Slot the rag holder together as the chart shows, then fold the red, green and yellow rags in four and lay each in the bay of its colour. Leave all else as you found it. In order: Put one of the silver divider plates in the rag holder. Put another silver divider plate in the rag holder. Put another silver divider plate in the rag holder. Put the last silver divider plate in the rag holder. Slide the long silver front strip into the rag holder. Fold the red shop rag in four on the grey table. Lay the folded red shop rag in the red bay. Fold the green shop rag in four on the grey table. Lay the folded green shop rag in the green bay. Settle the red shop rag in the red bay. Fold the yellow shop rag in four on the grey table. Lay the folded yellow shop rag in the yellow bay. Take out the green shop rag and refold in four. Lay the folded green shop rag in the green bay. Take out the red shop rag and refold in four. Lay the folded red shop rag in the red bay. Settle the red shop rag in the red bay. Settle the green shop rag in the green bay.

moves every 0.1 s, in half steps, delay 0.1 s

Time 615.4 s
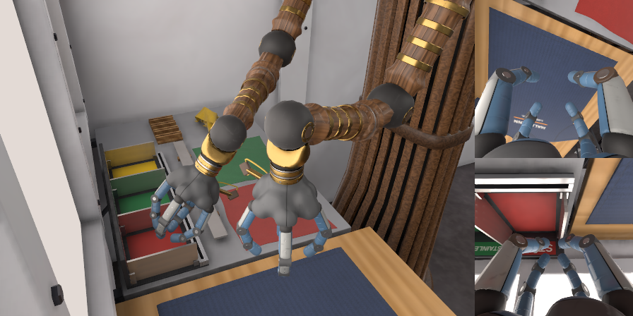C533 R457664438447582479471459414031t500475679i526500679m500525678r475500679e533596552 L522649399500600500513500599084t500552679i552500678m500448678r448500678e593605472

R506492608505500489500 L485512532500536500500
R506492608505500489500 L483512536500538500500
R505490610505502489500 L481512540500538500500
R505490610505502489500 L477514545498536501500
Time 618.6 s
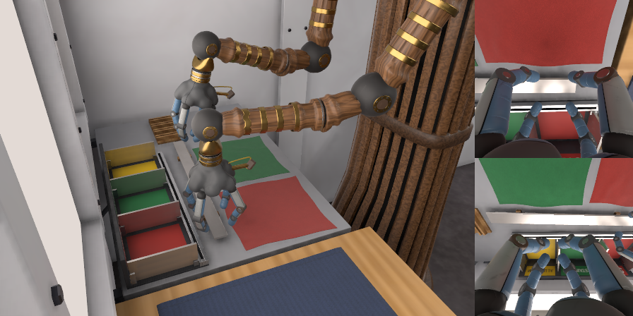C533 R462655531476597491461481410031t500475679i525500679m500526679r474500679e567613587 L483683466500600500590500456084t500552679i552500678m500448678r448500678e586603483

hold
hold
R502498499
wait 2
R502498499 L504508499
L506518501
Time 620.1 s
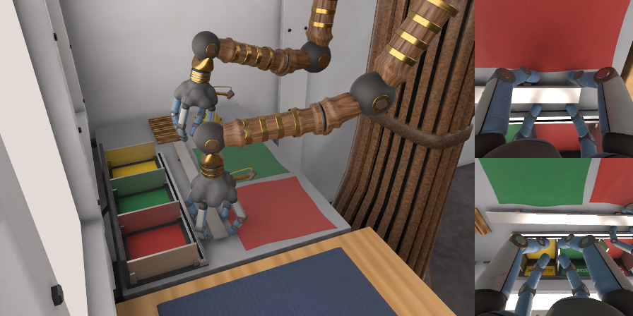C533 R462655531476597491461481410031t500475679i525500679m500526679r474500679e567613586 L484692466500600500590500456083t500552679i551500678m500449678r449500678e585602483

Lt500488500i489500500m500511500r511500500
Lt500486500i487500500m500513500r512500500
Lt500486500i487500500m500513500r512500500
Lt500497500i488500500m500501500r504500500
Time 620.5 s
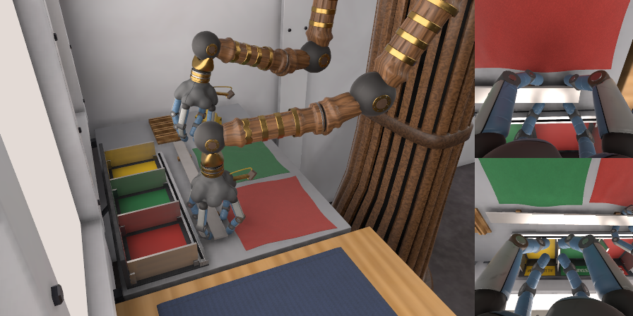C533 R462655531476597491461481410031t500475679i525500679m500526679r474500679e567613586 L484692466500600500590500456060t500539680i539500679m500459679r459500679e585602483

Lt500495497i495499497m500507497r506501497
Lt500489493i487499492m501517492r516501492
Lt500482491i478498488m502527487r526502487
Lt500482491i477498488m502527487r526502487
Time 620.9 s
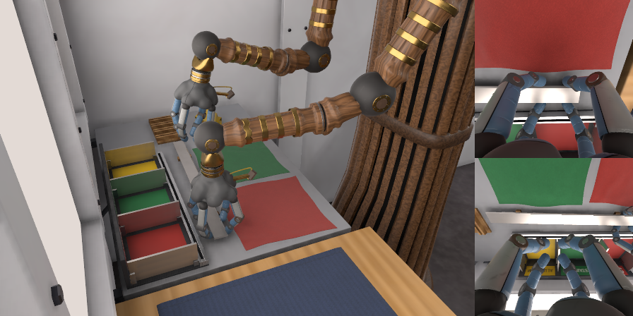C533 R462655531476597491461481410031t500475679i525500679m500526679r474500679e567613586 L484692466500600500590500456054t500536678i535502678m498462678r462498678e585602483

Lt500486494i481499491m503520491r519503492
Lt500493498i492500497m501509497r507500498
L501490502498500501500i497500500
L501480502494500499500t500495499i498500501m501507498r505500499
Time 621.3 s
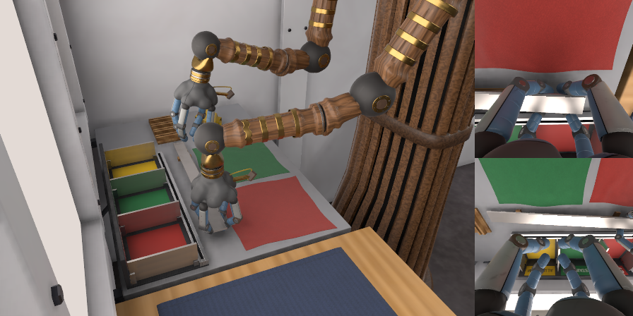C533 R462655531476597491461481410031t500475679i525500679m500526679r474500679e567613586 L484693466500600500590500457018t500520672i514500668m499483670r484500669e586602483

L501464504491500497500t500494498i497499500m501508497r506501498
L499446506486500497500t500494498i496499499m501509497r507501498
L500440507482502502500t500493498i495499498m501509496r507502497
L504442509479504512500i495499498r507502497
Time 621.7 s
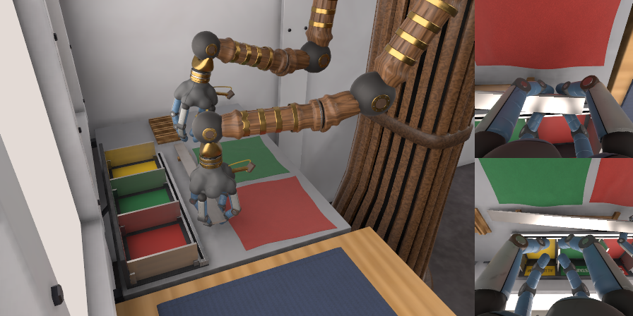C533 R462655531476597491461481410031t500475679i525500679m500526679r474500679e567613586 L483684466501600492590496457014t500518672i512500669m499485671r486499670e587603485

L507448510480504521500t500494498i495499498m502507496r506502497
R504498499 L507454510480504528500m501507497r506500498
L507460510480506531500t500496499i495499499m501508497r506500498
L508466509483508531500t500496499r506500498
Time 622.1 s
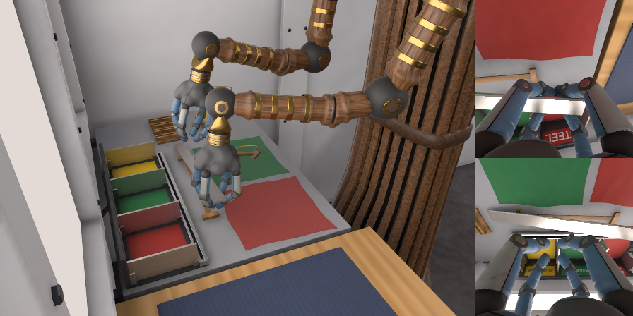C533 R462655531476597491461481410031t500475679i525500679m500526679r474500679e567613586 L484673468484596477589504455006t500514672i510500669m499488670r489501669e602609487

L507472507484508533500i495498498
L509480506484506533500t500496499i496500498m500506497r504499499
L510486508485508535500t500498500i499500500m500503499r500499501
L510488508485508535500t500501501i502500502m500500501r498499502
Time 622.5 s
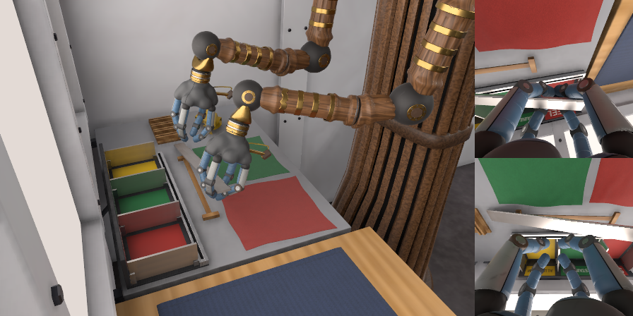C533 R462655530476597491461481410031t500475679i525500679m500526679r474500679e567613586 L484667469461586467584519448006t500513673i510500670m499488671r490501670e618612487

L511488505485508535500t500502502i504500503m501497502r495499503
L511486505486508536500t500503502i506500504m501495503r494499504
L511488505486508536500t500504502i506500504m501494503r493500504
L511490505485508535500t500503502i506500503m500495503r494500503
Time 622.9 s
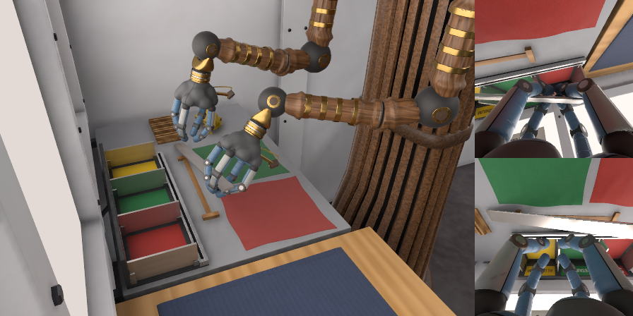C533 R462655530476597491461481410031t500475679i525500679m500526679r474500679e567613586 L485664471438569462574533441013t500517676i515500674m500484674r484500674e634613486

L511492505485510535500t500503502i505500503m500496503r495500503
L511494505486510536500m500496502r496500502
R503498501499500498500 L511500502488508535500t500506502i506500503m500495503r495500503
R504496499498500494500 L511502502488508532500t500506502m500496502e529496490
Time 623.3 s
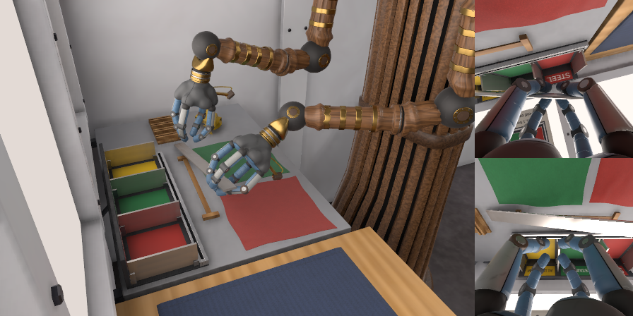C533 R462655530476597490461481410031t500475679i525500679m500526679r474500679e567613586 L486662472421546460560543432022t500521678i520501677m500479677r479500677e645613485

R504496499498500494500 L507500503492506520500t500506501i504499501
Lr499500500
Li501498500
hold
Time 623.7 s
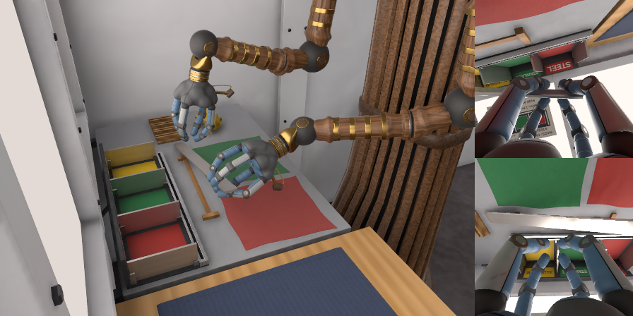C533 R462655530479597490460482410031t500475679i525500679m500526679r474500679e565613586 L486662472415535461552547428032t500528680i526501679m500476679r476500679e647613484

L502504499502500496500t500499499i499498499
L502510496505498494500t500498499
L499520491511496488500t500497499i498498499
L498534487514496481500
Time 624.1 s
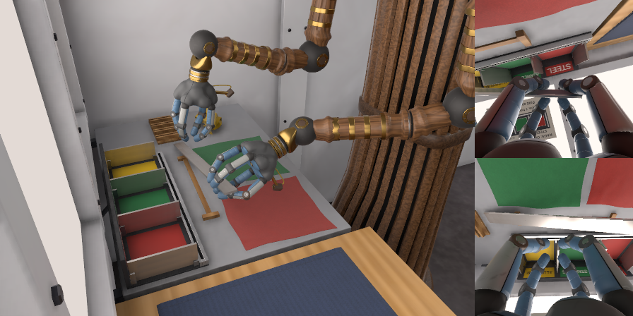C533 R462655530479597490460482410031t500475679i525500679m500526679r474500679e565613586 L486664471417539461554547430032t500527679i526500679m500476679r475500679e645613484

L498540487517494476500
L498540487518494473500t500498500
L497534488518496473500t500498500i499501500
L499528491517496472500i500501500
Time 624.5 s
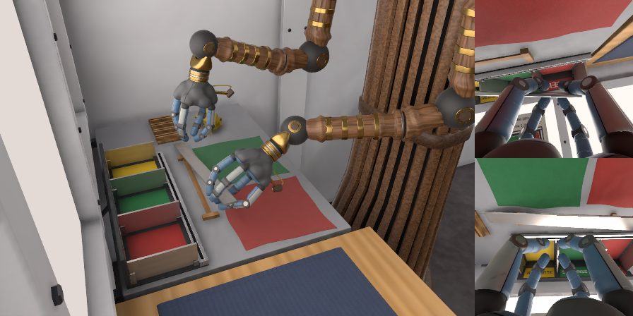C533 R462655530479597490460482410031t500475679i525500679m500526679r474500679e565613586 L486673468426557464565545439030t500525679i525499679m500476679r475500679e639613485

L497520492514496471500
L498516494514496471500
L497514495517496472500
L495514493517498472500
